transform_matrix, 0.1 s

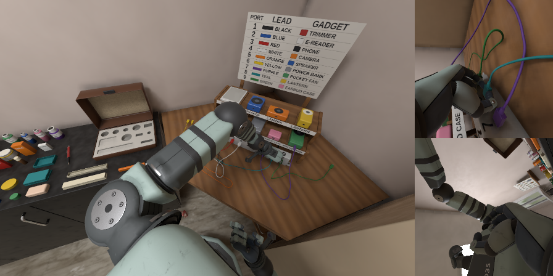R 228 6 1012, 12 1 99, -20 98 1, 14, tips 15 21 91, 14 58 92, 6 36 62, -9 34 55. L 632 55 833, 52 6 -85, -13 99 -1, 5, tips 17 -26 91, 15 -50 92, 5 -38 52, -8 -36 47. Base. Head 40 49. Camera 110 49 1464, 50 42 -76, 64 -77 0
right matrix: 0.973 -0.196 0.124 0.228 0.196 0.981 0.010 0.006 -0.123 0.015 0.992 1.012; gripper: 0.014; thumb: 0.015 0.021 0.091; index: 0.014 0.058 0.092; middle: 0.006 0.036 0.062; ring: -0.009 0.034 0.055
left matrix: -0.842 -0.126 0.525 0.632 -0.111 0.992 0.060 0.055 -0.528 -0.007 -0.849 0.833; gripper: 0.005; thumb: 0.017 -0.026 0.091; index: 0.015 -0.050 0.092; middle: 0.005 -0.038 0.052; ring: -0.008 -0.036 0.047
base: 0.000 0.000 0.000
head: 0.699 0.862

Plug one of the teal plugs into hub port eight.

right matrix: 0.973 -0.196 0.125 0.230 0.196 0.981 0.010 0.006 -0.125 0.015 0.992 1.011; thumb: 0.015 0.020 0.091; index: 0.014 0.057 0.092; middle: 0.006 0.037 0.062; ring: -0.009 0.034 0.054
left matrix: -0.840 -0.117 0.530 0.646 -0.100 0.993 0.061 0.057 -0.533 -0.002 -0.846 0.833; gripper: 0.000; thumb: 0.019 -0.052 0.073; index: 0.021 -0.027 0.073
head: 0.697 0.862
